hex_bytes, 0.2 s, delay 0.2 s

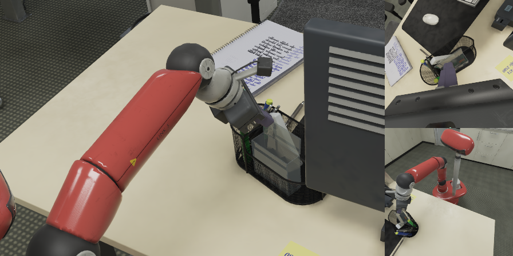R 40 730 874, 52 80 31, 30 17 -94, 0. Camera 906, -8 64 76, 99 13 0

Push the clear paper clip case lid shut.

8677C6880800800800FF3
